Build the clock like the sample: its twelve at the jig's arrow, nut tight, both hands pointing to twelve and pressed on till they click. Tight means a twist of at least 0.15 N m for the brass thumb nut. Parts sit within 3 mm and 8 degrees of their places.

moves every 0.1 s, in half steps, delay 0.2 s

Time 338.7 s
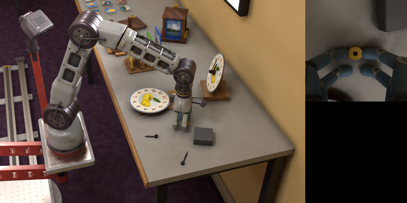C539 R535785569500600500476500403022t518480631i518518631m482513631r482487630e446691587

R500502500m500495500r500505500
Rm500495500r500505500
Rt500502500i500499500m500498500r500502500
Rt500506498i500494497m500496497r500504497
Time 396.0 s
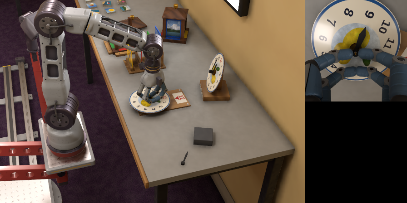C539 R505775594499600500580500560008t518488630i518511630m482506630r482494629e414684594

Rt500509495i500485492m500488493r500512493
hold
hold
hold
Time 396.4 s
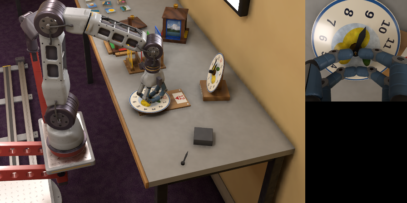C539 R505775594499600500580500560007t518488630i518511631m482506630r482494629e414684594

R498502501500508500500
R497502499500520500500
R495500496500540500500
R492500496499558498500
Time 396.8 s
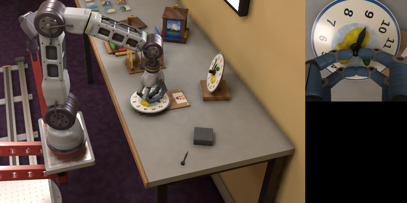C539 R505775594499600500582500557007t518488630i518511631m482506630r482494630e414684594

R491502497499568498500
R489502498500574500500
R487502499500578500500
R488502501500578500500
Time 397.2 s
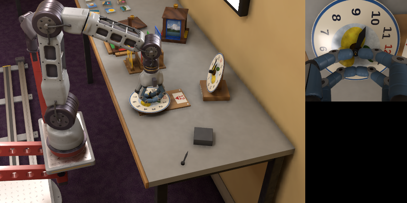C539 R503775594500600500598500518007t518488630i518511631m482506630r482494630e412684594

R488500503500578500500
R488500503500576500500
R489502505500574500500
R492502506500570500500
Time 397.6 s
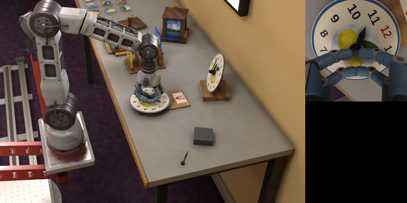C539 R500775594500600500592500461007t518488631i518511631m482506630r482494630e409684594

R494502506500554500500
R496502505500534500500
R498502501500518500500
Ri500485490
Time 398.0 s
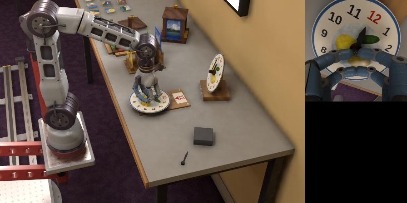C539 R499775595500600500566500425007t518488630i518511631m482506630r482494630e408684594

hold
hold
R500502500
R500504500
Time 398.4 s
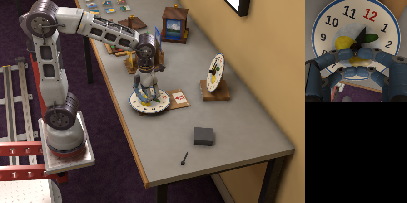C539 R499775595500600501562500422007t518488630i518511631m482506630r482494630e408684594

R500506500
R500508500
R500510500
R500512500
R500514500t500508496
R499516498
hold
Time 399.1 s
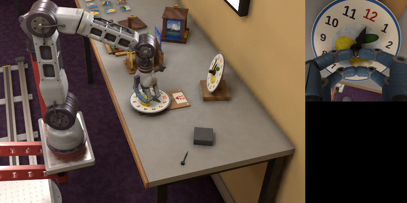C539 R499776595501600501562500422008t518488629i518512630m482506630r482494630e408684594

R500514500
R500510500
R500506500
R500502500
R500498500
R500498500
